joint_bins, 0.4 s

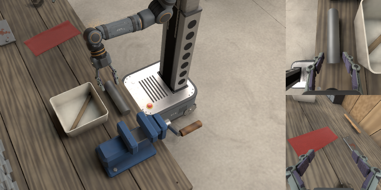R joints 1 37 90 80 -55 101, 567 -289 1017, 59 55 -59, 79 -52 32, 106. L joints 11 -7 83 -37 -95 89, 480 286 916, -1 50 -86, 100 1 -1, 58. Torso joints 882. Camera 785 1091 2050, -29 -49 -82, -87 50 1

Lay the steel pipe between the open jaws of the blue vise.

128 128 128 128 128 128 255 127 128 129 129 130 129 42 128
